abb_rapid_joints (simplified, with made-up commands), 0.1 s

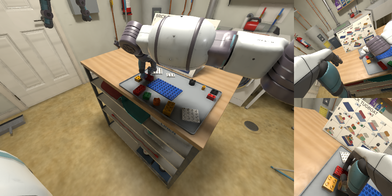R joints 131 -3 -92 87 58 -94 99, 731 292 22, 0 0 -100, 99 -17 0, 5, tips 24 41 133, 26 78 134, 8 54 89. L joints 46 89 35 118 93 -96 28, 536 496 299, 0 0 -100, -100 0 0, 119, tips 21 14 152, 30 -130 154, 6 -130 154. Torso joints 270. Camera 253 39 363, 64 35 -69, 48 -88 0
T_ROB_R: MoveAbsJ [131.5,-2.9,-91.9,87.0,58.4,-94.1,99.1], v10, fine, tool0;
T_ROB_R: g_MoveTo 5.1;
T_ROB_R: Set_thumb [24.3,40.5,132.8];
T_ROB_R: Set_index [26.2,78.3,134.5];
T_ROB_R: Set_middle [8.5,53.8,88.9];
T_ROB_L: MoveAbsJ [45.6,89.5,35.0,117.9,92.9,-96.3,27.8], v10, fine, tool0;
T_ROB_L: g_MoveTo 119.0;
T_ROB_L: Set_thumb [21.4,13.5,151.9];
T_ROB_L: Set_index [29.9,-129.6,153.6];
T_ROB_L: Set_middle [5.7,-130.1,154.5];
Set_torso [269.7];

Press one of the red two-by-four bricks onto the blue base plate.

T_ROB_R: MoveAbsJ [131.8,-2.9,-91.5,87.1,58.8,-94.5,98.8], v20, fine, tool0;
T_ROB_R: g_MoveTo 0.0;
T_ROB_R: Set_thumb [25.1,47.0,129.3];
T_ROB_R: Set_index [27.2,71.1,131.7];
T_ROB_R: Set_middle [8.5,53.8,84.9];
